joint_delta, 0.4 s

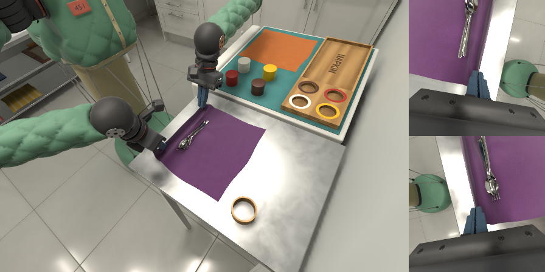R joints 75 56 -83 116 -88 72 -38, 682 -194 33, -3 34 -94, 100 9 0, 2. L joints 72 40 -80 117 -100 74 -10, 665 14 33, 3 -34 -94, -100 -8 0, 1. Torso joints 634. Camera 1054 -334 532, -46 39 -80, 74 66 -10

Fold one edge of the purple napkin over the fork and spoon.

R509463512431517519468498 L510486512436526507447499
